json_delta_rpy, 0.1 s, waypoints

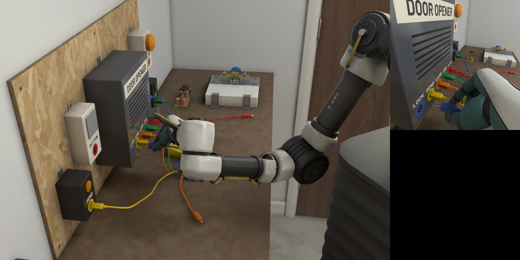R 455 -445 141, 38 -51 -77, -54 -80 26, 2, tips 16 34 124, 16 57 127, 7 45 64, -10 43 57, -22 41 52. Base. Camera 749 445 700, -36 -79 -49, -91 42 -2

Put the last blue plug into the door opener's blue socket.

{"arm": {"position": {"x": 3.2, "y": -0.5, "z": -11.7}, "rotation": {"roll": 0.1, "pitch": 0.1, "yaw": 0.2}, "grip": 0.00, "thumb": {"thumb_x": 0.5, "thumb_y": 8.1, "thumb_z": -2.4}, "index": {"index_x": 1.4, "index_y": -10.0, "index_z": -3.1}, "middle": {"middle_x": 0.0, "middle_y": -0.2, "middle_z": 0.3}, "ring": {"ring_x": 0.0, "ring_y": 0.0, "ring_z": 0.7}, "little": {"little_x": 0.7, "little_y": -1.1, "little_z": 0.7}}, "base": {"forward": -0.1, "left": -0.5, "turn_left": 0.0}}
